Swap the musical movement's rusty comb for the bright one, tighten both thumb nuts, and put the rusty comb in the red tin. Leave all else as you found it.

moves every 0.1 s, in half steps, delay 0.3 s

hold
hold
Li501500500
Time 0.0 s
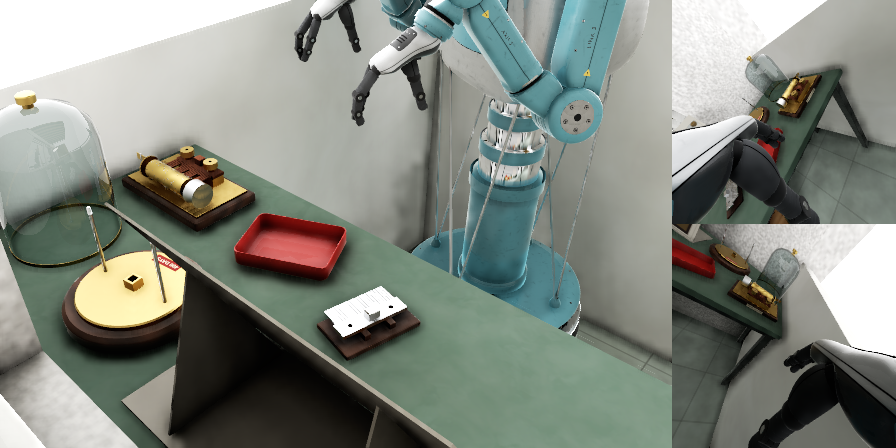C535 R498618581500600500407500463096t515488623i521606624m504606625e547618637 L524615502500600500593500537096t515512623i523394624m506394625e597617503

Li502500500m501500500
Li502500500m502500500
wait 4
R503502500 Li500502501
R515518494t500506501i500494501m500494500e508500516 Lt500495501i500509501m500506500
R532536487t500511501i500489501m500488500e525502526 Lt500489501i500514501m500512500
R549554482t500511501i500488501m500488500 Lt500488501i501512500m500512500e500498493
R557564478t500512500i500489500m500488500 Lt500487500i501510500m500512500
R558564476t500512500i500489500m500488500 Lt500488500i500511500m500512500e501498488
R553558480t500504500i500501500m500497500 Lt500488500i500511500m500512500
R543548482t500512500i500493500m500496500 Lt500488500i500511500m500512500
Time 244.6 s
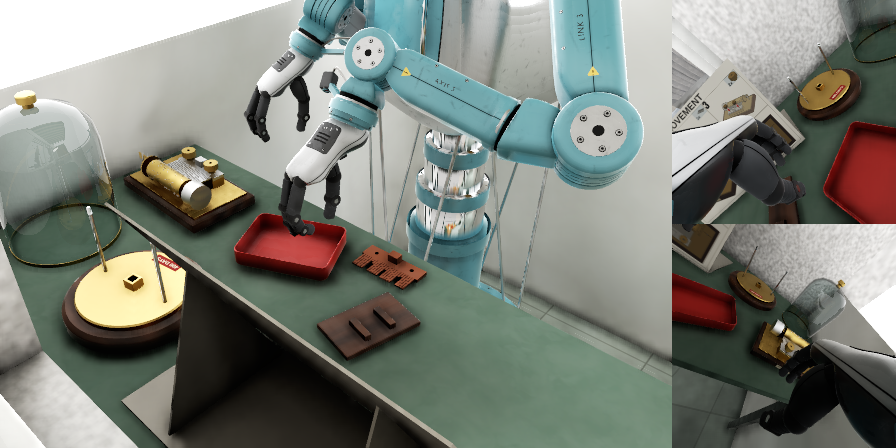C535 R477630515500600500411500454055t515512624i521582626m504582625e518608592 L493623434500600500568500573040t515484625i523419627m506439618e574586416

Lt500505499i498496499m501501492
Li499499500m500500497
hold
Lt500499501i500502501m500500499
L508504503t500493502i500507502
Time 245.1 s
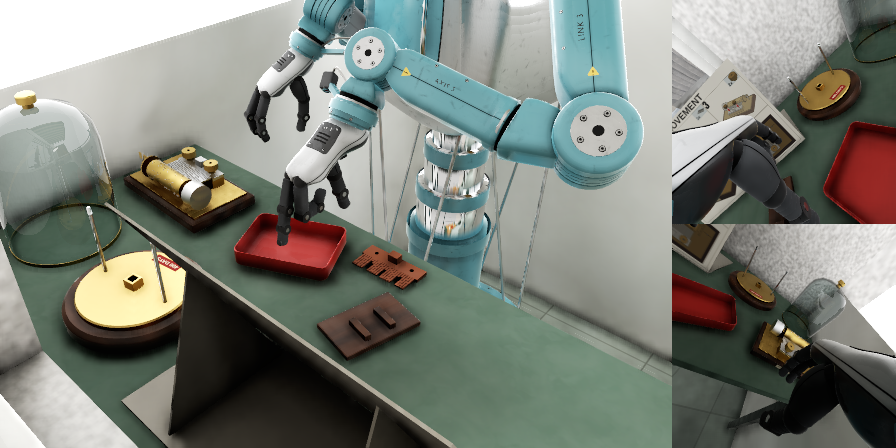C535 R477630515500600500411500454055t515512624i521582626m504582625e518608592 L493623434500600500568500573072t515512623i516394624m506456576e574586416

L518506509t500489501i500511501
L524508511t500488501i500512501
L527508510t500490500i500512500
L530512513t500490500i500512500
L534512515t500490500i500511500
L538514516t500490500i500511500
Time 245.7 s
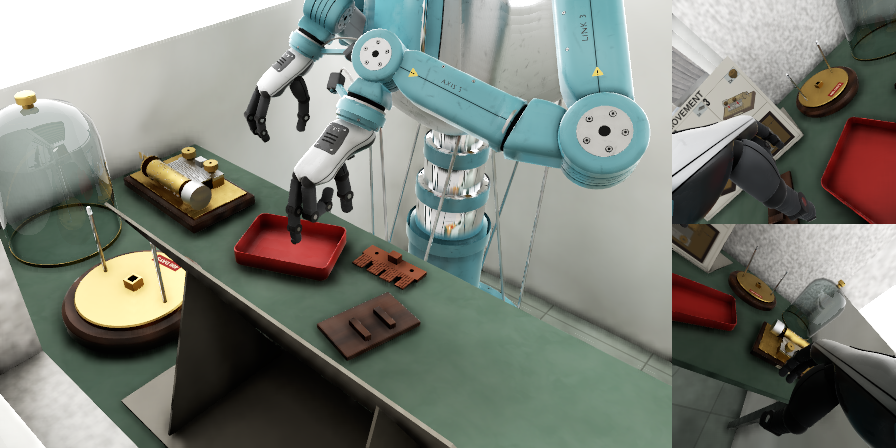C535 R477630515500600500411500454055t515512624i521582626m504582625e518608592 L496624435500600500568500573055t515501625i516406625m506456575e576586417

L540514517500498500500t500491500i500512500
L540516517t500491500i500512500
L540516517t500491500i500505500
L541516518t500490500i500504500
L540516517t500496499i500508499m500500499
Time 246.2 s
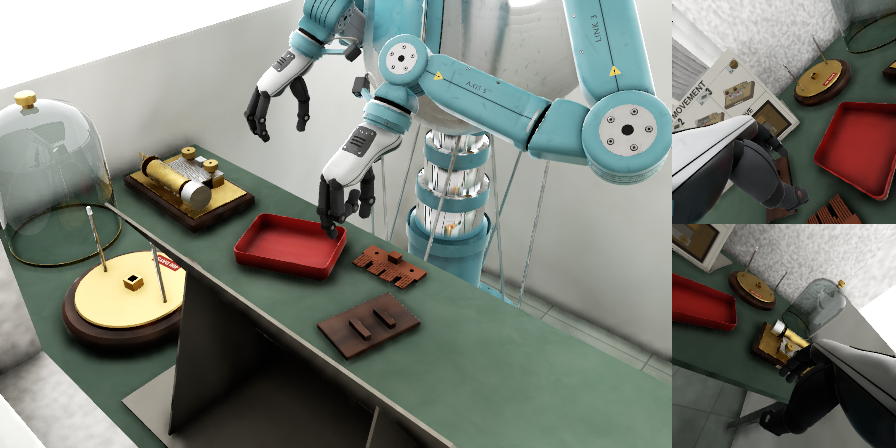C535 R477630515500600500411500454055t515512624i521582626m504582625e518608592 L506627439500600500568500574031t515486625i516425626m506456575e584586417

L538520516i499502500m500500499e526490499
L535522514t500496499i500503499
L527526510t500497500i500498500m500500501
L521528508500498500500i500498500
L518530509
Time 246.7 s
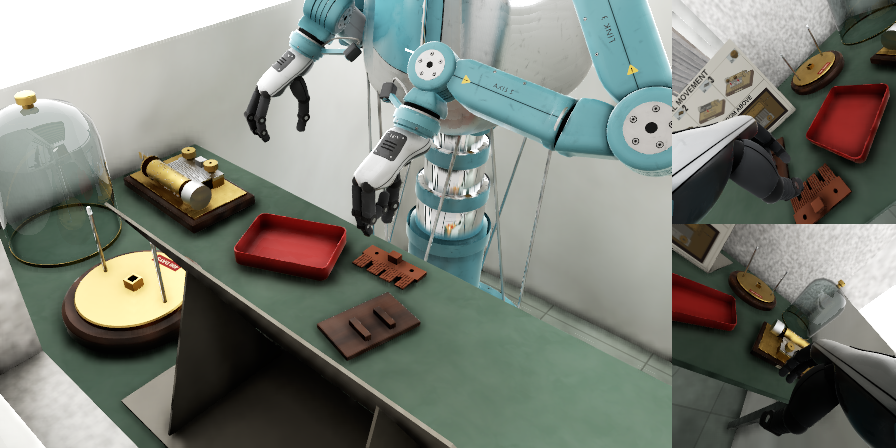C535 R477630515500600500411500454055t515512624i521582626m504582625e518608592 L516632444500600500567500574016t515476624i515435625m506457574e592584418

L517530508
L509526504
L503522502
L500522500
L500520500
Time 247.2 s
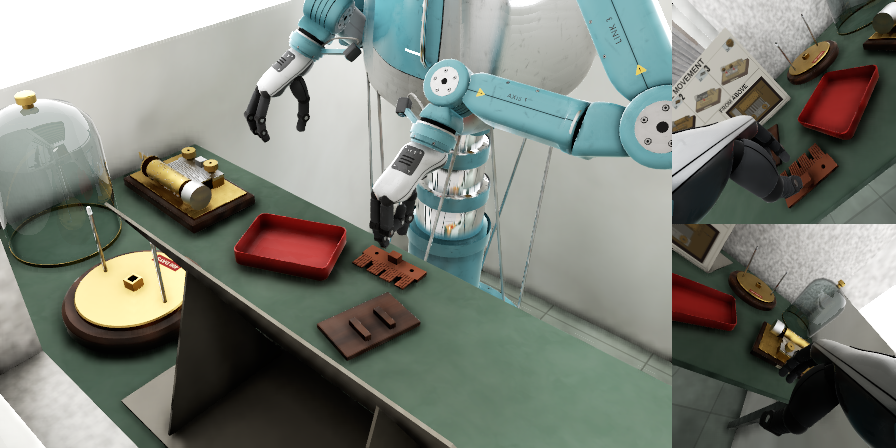C535 R477630515500600500411500454055t515512624i521582626m504582625e518608592 L522639446500600499567500575014t515473624i515433625m506456575e596584420

L500514500
hold
hold
hold
L502508501t500496500i500504500
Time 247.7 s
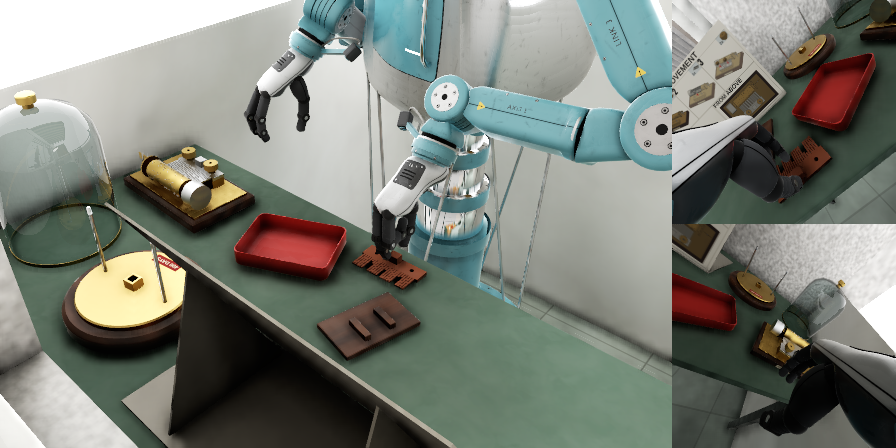C535 R477630515500600500411500454055t515512624i521582626m504582625e518608592 L522644447500600500567500575014t515473624i515433625m506456575e597585421

L503516502500498500500
L503520502t500496500i500504500
L502516501t500496500i500504500
Li500504500
Lt499496500i500505500
Lt499496500i500505500
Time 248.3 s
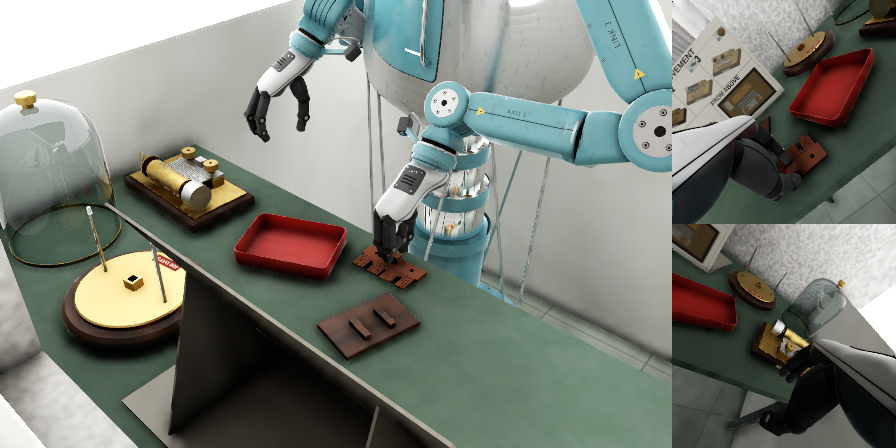C535 R477630515500600500411500454055t515512624i521582626m504582625e518608592 L523647447500600500566500575008t516470624i516436625m506456575e597586423

Lt499500500i500501500
Lt501492497i502510496m500500498
Lt502482493i503519492m500500497
Lt503475490i504524489m500500497
Lm500500497
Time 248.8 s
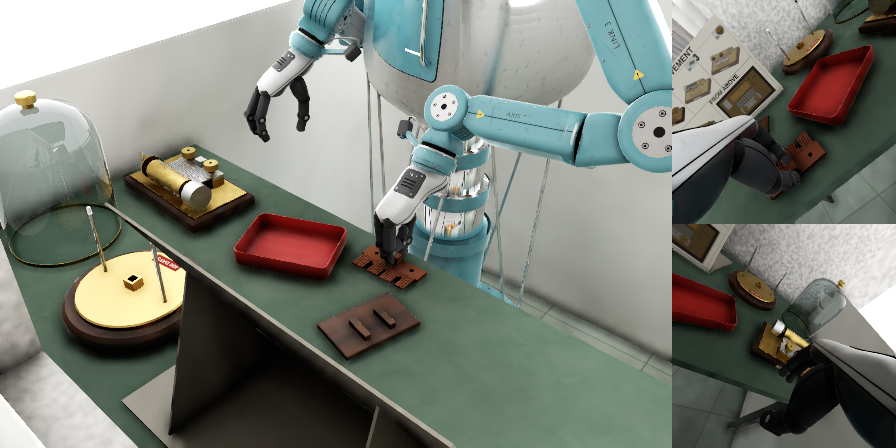C535 R477630515500600500411500454055t515512624i521582626m504582625e518608592 L523648447500600500566500575003t515467625i515440626m506456575e597586423

Lt503476490i504523489m500500497
L500498500i502524489m500500497
L500482500m500500497
L497462500
L486440505500496500500t505477490m500500497e482500491
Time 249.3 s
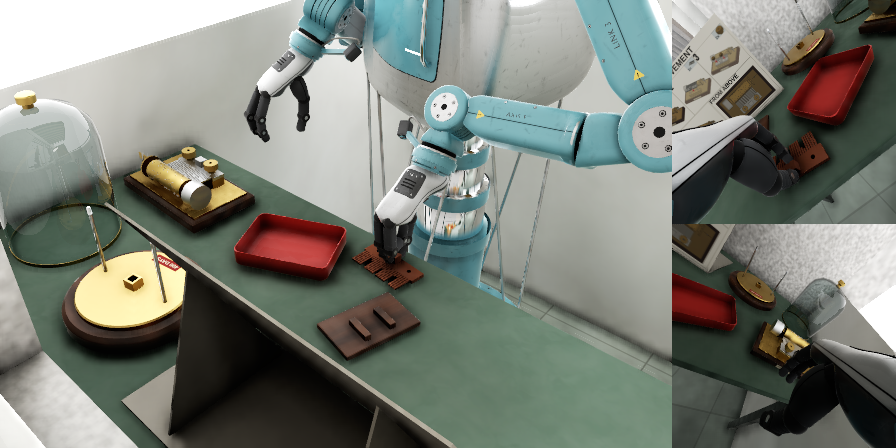C535 R477630515500600500411500454055t515512624i521582626m504582625e518608592 L523648447500600500566500575000t515464624i519442625m506456570e597586423

L470428510501494498500
L440444517500490500500m500500497
L414470525500490500500
L402490531500490500500
L402496531500490500500m500499498
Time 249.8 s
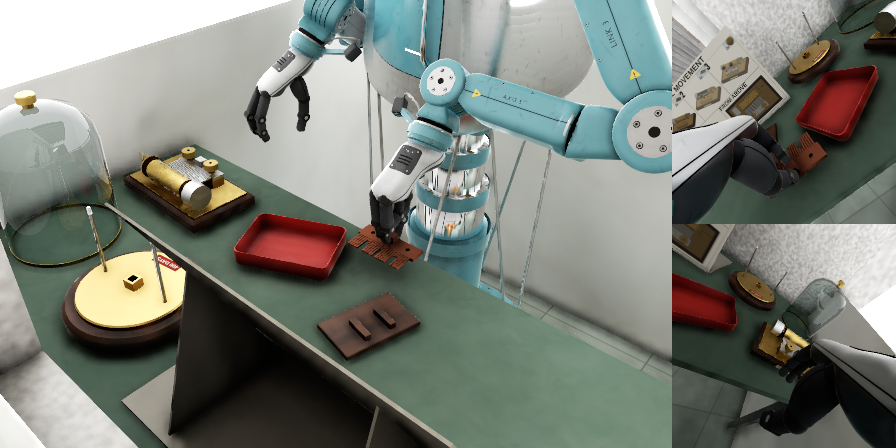C535 R477630515500600500411500454055t515512624i521582626m504582625e518608592 L520637448500600500564500577000t515464623i516442625m507456566e594587422

L407500528500490500500e401532548
L416502525500490500500e414518541
L436508519499492502500e438510533
L458512513499494502500
L480510507
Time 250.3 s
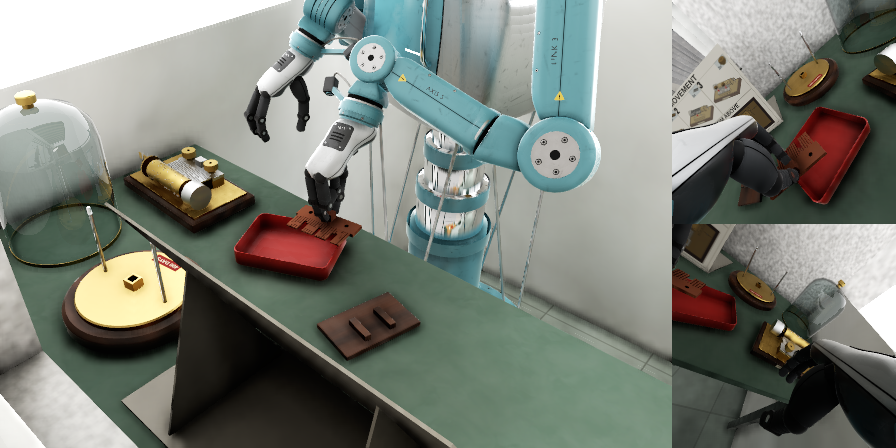C535 R477630515500600500411500454055t515512624i521582626m504582625e518608592 L496633455501600500557499582001t516464623i516442625m507455563e569600435

L493504502
hold
hold
L500516500
L497532500
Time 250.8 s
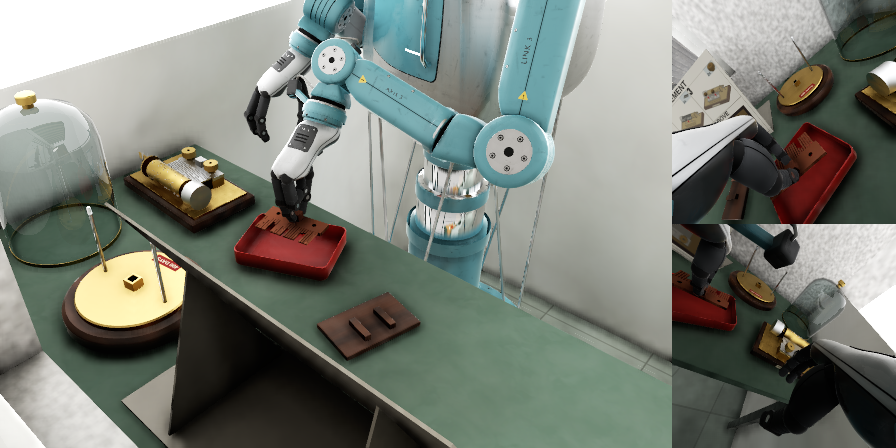C535 R477630515500600500411500454055t515512624i521582626m504582625e518608592 L486636458501600500553500585001t516464623i516442625m507455563e559602440

L498542499
L500540500
L500532500
L500524500
L500512500
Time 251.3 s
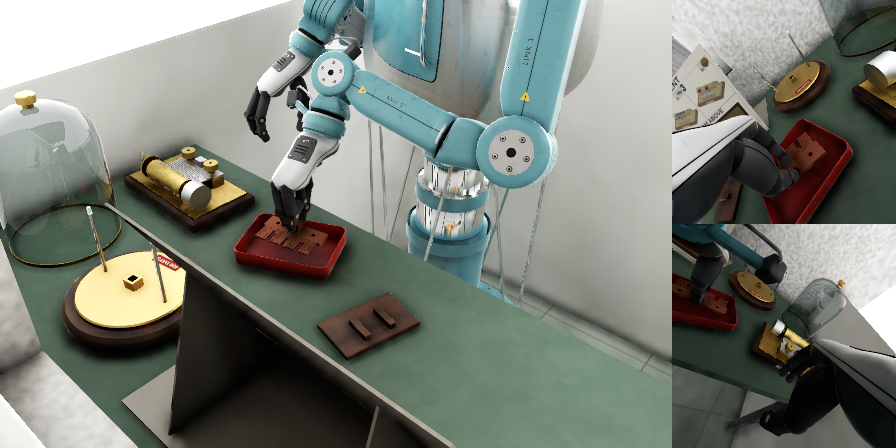C535 R477630515500600500411500454055t515512624i521582626m504582625e518608592 L485641458500600500553500585001t516464623i516442625m507455563e561602441

hold
hold
hold
hold
hold
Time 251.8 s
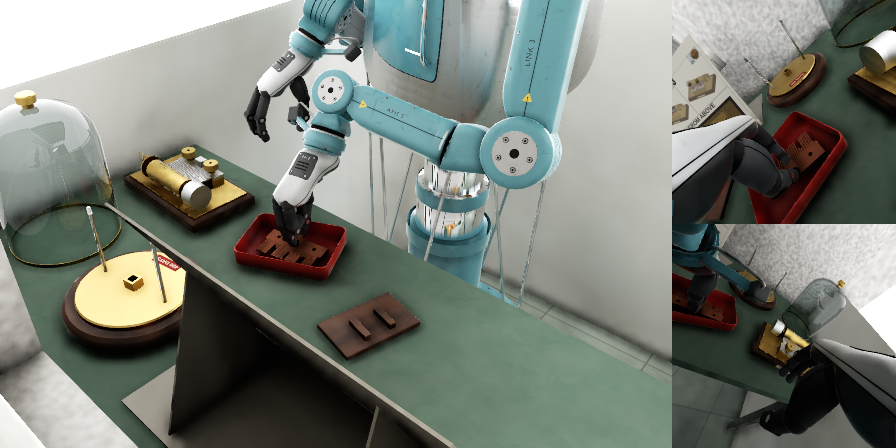C535 R477630515500600500411500454055t515512624i521582626m504582625e518608592 L485647458500600500553500585001t516464623i516442625m507455563e562603442

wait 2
L500498500t501488496i502513495
L500496500t501500500i500501500
Lt500501500i500499500
L498494499t500501500i500499500
L500478500t500501500i500498500
L500456500t500502500i500498500
L500430500t500508500i500492500m500501504e482492487
L500412500t500514501i500487500e472488487
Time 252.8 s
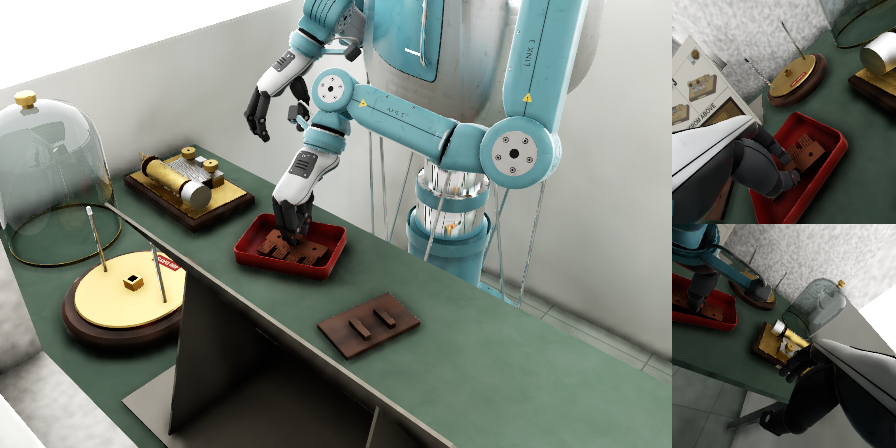C535 R477630515500600500411500454055t515512624i521582626m504582625e518608592 L485646458500600500553500585005t516467624i516439626m507455563e562603442

L500412500t500514501i500487500m500501508e469490492
L498420503502502501500m500501507e482510531
L498432503m500500506e502536594
L500444500e506538622
L504464498497498498500e500522593
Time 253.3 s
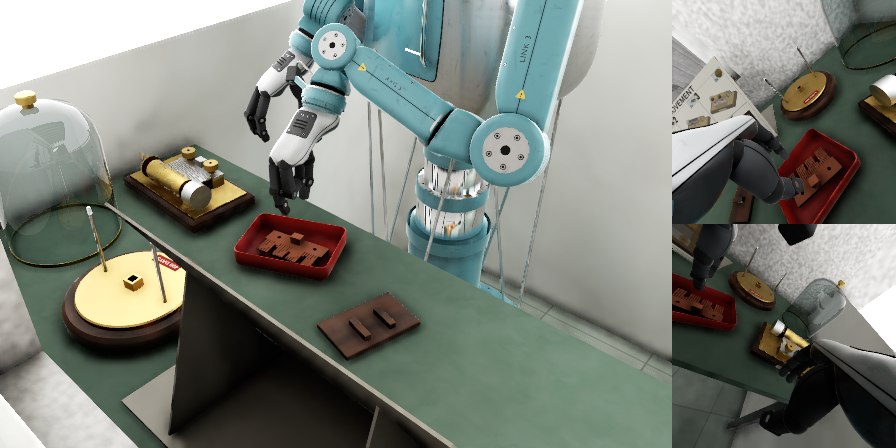C535 R477630515500600500411500454055t515512624i521582626m504582625e518608592 L485628458500600500553500585022t516479625i516427626m507456568e557601440

L501484498497498498500m500500501e498506543
Le500502513
hold
hold
hold
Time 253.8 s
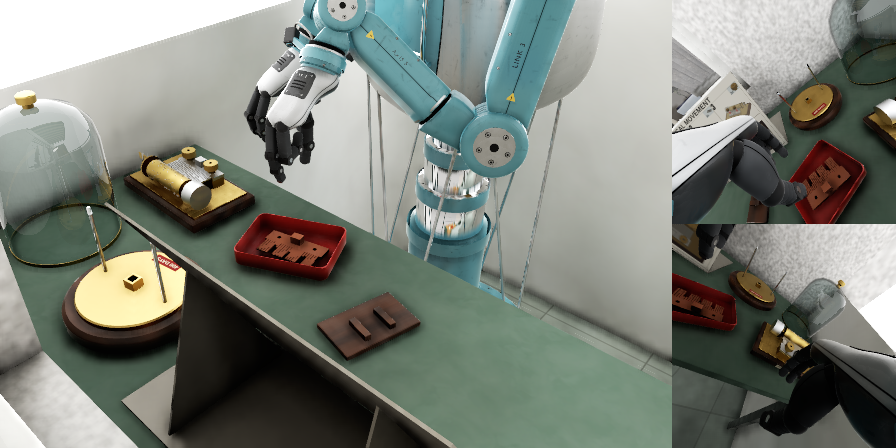C535 R477630515500600500411500454055t515512624i521582626m504582625e518608592 L485615458500600500553500585028t516483625i516423626m507456574e556607460

L500500500
hold
hold
hold
hold
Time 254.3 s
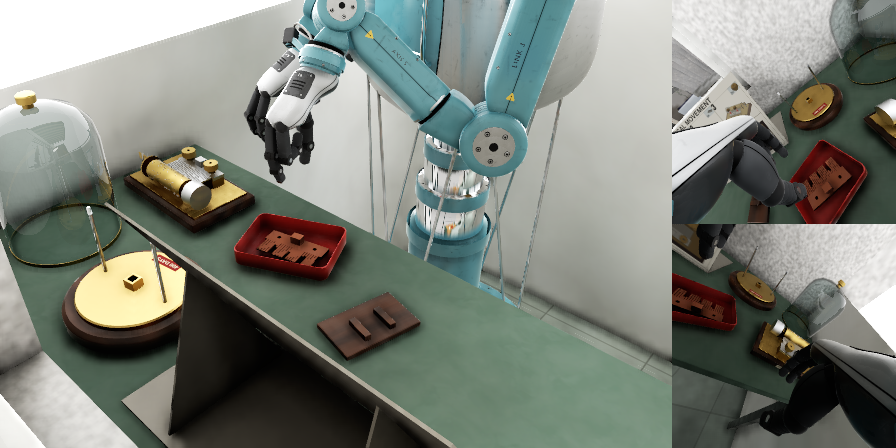C535 R477630515500600500411500454055t515512624i521582626m504582625e518608592 L485616458500600500553500585028t516483625i516423626m507457574e557607460

hold
hold
hold
hold
hold
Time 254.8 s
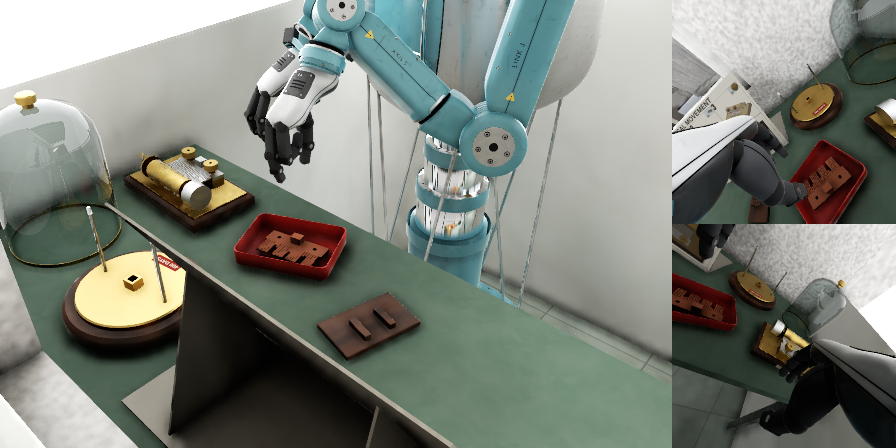C535 R477630515500600500411500454055t515512624i521582626m504582625e518608592 L485616458500600500553500585028t516483625i516423626m507457574e556607460

done
